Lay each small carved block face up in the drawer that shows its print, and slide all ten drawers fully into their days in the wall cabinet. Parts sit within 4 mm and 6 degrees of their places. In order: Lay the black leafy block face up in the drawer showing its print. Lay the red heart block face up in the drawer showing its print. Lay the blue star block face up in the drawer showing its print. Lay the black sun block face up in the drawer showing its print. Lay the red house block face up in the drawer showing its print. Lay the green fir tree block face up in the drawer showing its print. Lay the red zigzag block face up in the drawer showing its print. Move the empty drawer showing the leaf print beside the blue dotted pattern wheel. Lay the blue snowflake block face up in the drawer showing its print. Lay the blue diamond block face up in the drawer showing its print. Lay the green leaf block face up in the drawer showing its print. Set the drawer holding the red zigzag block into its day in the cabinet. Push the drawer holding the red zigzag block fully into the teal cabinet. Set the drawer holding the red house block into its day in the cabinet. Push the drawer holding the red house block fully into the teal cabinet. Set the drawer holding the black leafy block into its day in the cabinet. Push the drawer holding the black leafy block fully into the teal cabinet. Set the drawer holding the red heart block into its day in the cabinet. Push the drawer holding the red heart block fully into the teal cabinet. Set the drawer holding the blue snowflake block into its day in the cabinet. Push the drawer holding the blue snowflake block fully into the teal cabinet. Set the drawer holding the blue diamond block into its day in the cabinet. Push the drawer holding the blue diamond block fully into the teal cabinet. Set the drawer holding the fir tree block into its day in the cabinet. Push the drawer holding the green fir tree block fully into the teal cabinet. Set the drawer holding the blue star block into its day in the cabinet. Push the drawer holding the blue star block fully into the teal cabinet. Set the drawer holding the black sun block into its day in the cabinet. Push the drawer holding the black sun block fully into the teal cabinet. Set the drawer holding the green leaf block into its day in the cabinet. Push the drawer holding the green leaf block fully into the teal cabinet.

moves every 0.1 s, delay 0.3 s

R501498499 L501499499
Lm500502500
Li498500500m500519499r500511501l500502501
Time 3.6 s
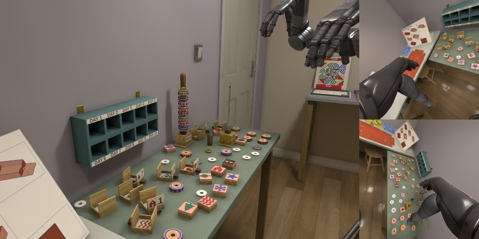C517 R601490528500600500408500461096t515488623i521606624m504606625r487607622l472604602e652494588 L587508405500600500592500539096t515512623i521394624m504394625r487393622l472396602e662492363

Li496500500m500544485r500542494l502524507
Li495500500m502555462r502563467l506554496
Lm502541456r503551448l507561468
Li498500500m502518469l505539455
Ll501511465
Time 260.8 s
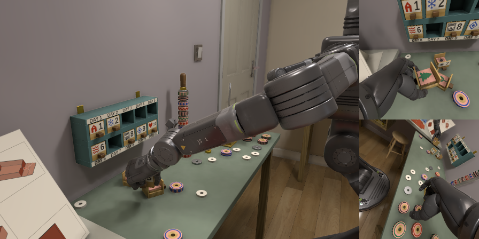C517 R603588551500600500427500432045t515506624i515588625m506544574r490540566l479539559e690522593 L472597425506587548599500489034t515487624i516420625m507457565r490459558l479460553e551519359

L500482517502482500500
L500481519502481500500t503476496m500499499r499499499l500499499
L500480521503480501500
L500480521503480501500
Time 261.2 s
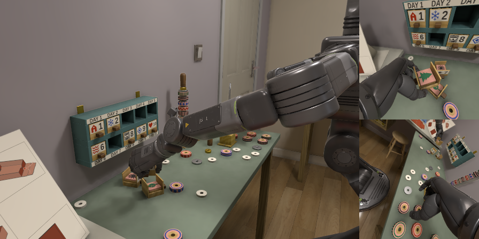C517 R603588551500600500427500432045t515506624i515588625m506544574r490540566l479539559e690522593 L473590431495586550599500511034t515487624i516420625m507456563r490458556l478459552e551519359

L501481521502480501500e488509512
L501480521502480501500
L502481521502480501500
L501480521502481501500
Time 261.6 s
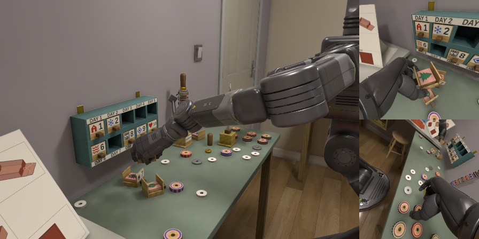C517 R603588551500600500427500432045t515506624i515588625m506544574r490540566l479539559e690522593 L472583439480584550593500537035t516487624i516420625m507455563r490458556l478458551e548521362

L501481521502481501500
L500481522502480501500
L500481521501480501500
L499481522501481502500
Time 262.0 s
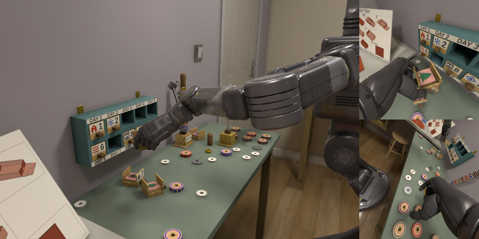C517 R603588551500600500427500432045t515506624i515588625m506544574r490540566l479539559e690522593 L472575448466583545579500561035t516487624i516420625m507455563r490458556l478458551e541524370

L495482524501481502500
L489483525501483502500
L485490520500490501500
L486496512
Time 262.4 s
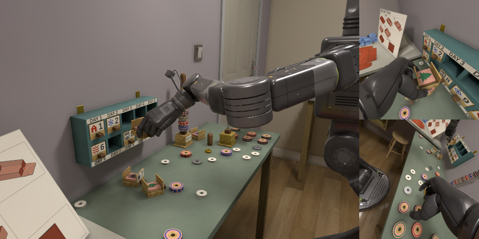C517 R603588551500600500427500432045t515506624i515588625m506544574r490540566l479539559e690522593 L471568456453581535560500580035t516487624i516420625m507455563r490458556l478458551e532528385

L491499505
hold
hold
hold
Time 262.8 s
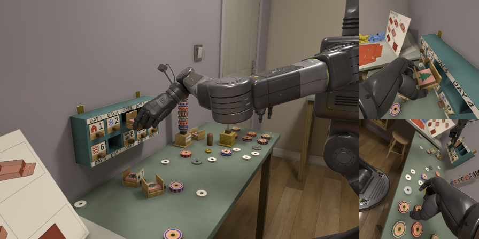C517 R602588551500600500427500432045t515506624i515588625m506544574r490540566l479539559e690522593 L466565462449580531552500585035t516487624i516420625m507455563r490458556l478458551e528529395

hold
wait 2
L501499498
hold
hold
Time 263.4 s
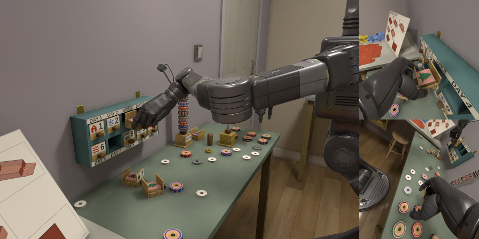C517 R602588551500600500427500432045t515506624i515588625m506544574r490540566l479539559e690522593 L466565462449580531553500585035t516487624i516420625m507455563r490458556l478458551e528529395

hold
L500500500
L498500501501499501500
L497501502502499502500
L496500503e499498503
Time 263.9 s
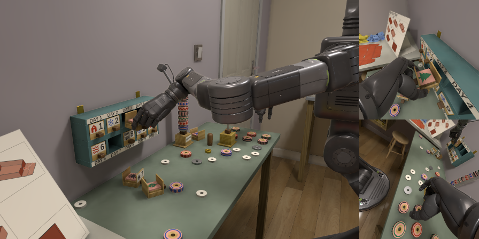C517 R603588551500600500427500432045t515506624i515588625m506544574r490540566l479539559e690522593 L466565462449580531553500585035t516487624i516420625m507455563r490458556l478458551e528529395

L496500503
L496500503
L496503502
L496502502499500499500
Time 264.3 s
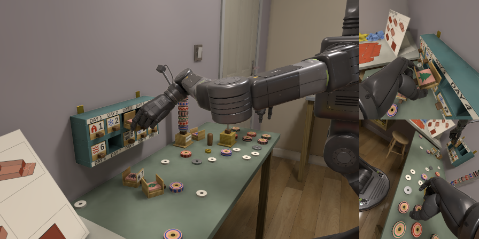C517 R602588551500600500427500432045t515506624i515588625m506544574r490540566l479539559e690522593 L464566463447579532552500586035t516487624i516420625m507455563r490458556l478458551e528529396

L495499502498500498500
L495496502498500497500
L495496503498500496500
L495496503498500496500
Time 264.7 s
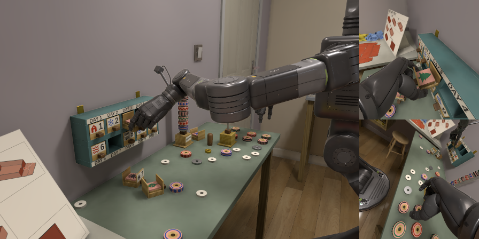C517 R602588551500600500427500432045t515506624i515588625m506544574r490540566l479539559e690522593 L462567464449580531552500586035t516487624i516420625m507455563r490458556l478458551e527529398

L495497503i501523496r500499500
L496498503499500499500
L495498502499500499500
L495498502
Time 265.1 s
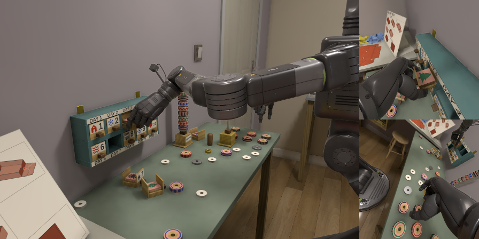C517 R602588551500600500427500432045t515506624i515588625m506544574r490540566l479539559e690522593 L460566466453583529552500585035t516487624i515420625m507455563r490458556l478458551e526528401

L495498502500500499500
L495498503500500499500
L495498503
L496498502500500499500
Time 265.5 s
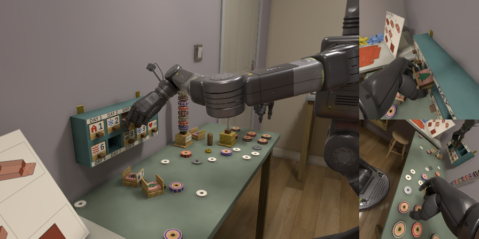C517 R603588551500600500427500432045t515506624i515588625m506544574r490540566l479539559e690522593 L458565467454584528552500585035t516487624i514420625m507455563r490457556l478458551e526528404

hold
hold
hold
Lt501481497i503518497
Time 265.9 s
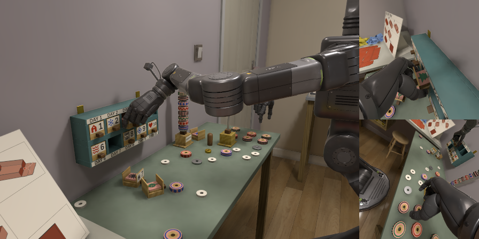C517 R602588551500600500427500432045t515506624i515588625m506544574r490540566l479539559e690522593 L457565468455585528552500585035t516487624i514420625m507455563r490457556l478458551e525527405

Lt500494500i501506500
L500500499t500501500i500499500
Lt500501500i499499500
Lt500501500i499498500
Lt500502500i500498500
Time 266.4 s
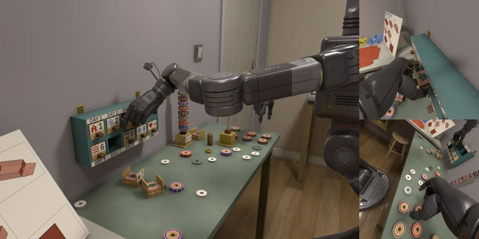C517 R602588551500600500427500432045t515506624i515588625m506544574r490540566l479539559e690522593 L457565468455585528552500585036t516488625i514420625m507455563r490457556l478458551e525527405

Lt500505500i500495500m500501502r500501501l500501501
Li501495500m500501506r500501502l500500503
Lt500503500m500502507r500502506l500501504
Li501499500m500501507r500501504l501502506
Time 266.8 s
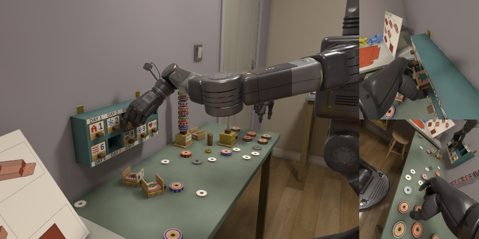C517 R602588551500600500427500432045t515506624i515588625m506544574r490540566l479539559e690522593 L456565468455585528552500585040t515491625i514417625m507455563r490457556l478458551e525528405

L502499499m500500506r500501507
L511498494l500501502
L521498488500502500500r500501503l500500502
L528498489500505500500r500500502e506497475
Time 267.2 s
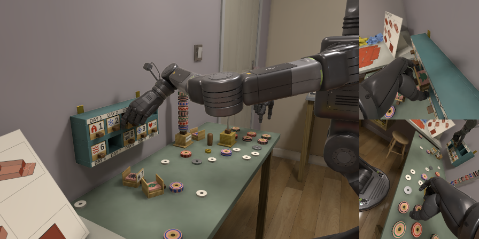C517 R602588551500600500427500432045t515506624i515588625m506544574r490540566l479539559e690522593 L456565468455585528552500585045t515494625i515413625m507457571r490459561l478460556e525528405

L531499495500508500500r500500501e506496477
L529499506500509500500
L523499514500508500500l501501501
L511500516500505500500
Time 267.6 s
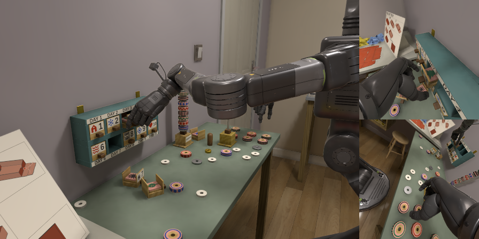C517 R602588551500600500427500432045t515506624i515588625m506544574r490540566l479539559e690522593 L465565465456585530556500583045t515494625i515413625m507456574r490460566l478460559e527527397

L499500512
L489500510
L484499509
L485499509
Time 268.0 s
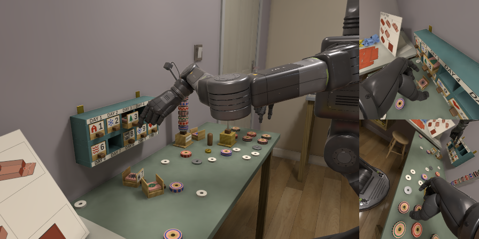C517 R603588551500600500427500432045t515506624i515588625m506544574r490540566l479539559e690522593 L472565470459585534563500577045t515494625i515413625m507456574r490460566l479461560e527528398

L487499507500500500500
L493499504
L497499501
hold
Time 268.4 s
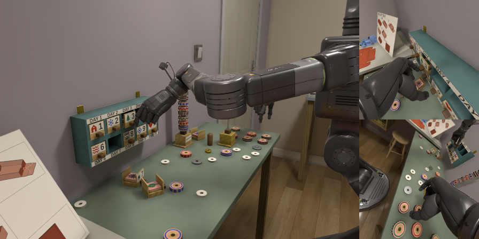C517 R602588551500600500427500432045t515506624i515588625m506544574r490540566l479539559e690522593 L467565473459585534563500577045t515494625i515413625m507456574r490460566l479461560e526528403

Lt500499500
L500499500i501500500
hold
hold
